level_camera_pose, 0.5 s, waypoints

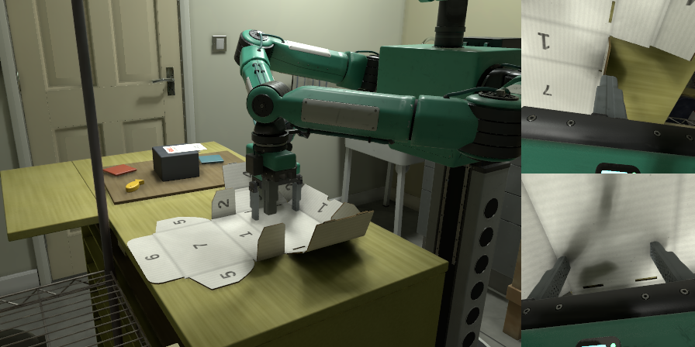R 38 448 1050, 0 100 0, -87 0 -48, 106. L 18 347 826, 0 100 0, 50 0 -86, 0. Base. Camera 463, 0 32 95, 100 0 0
R509612512500600500413500452106 L504587457500600500550500414000 B500500500

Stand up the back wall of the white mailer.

R509615513499600499413499451107 L498601453500600499550499414000
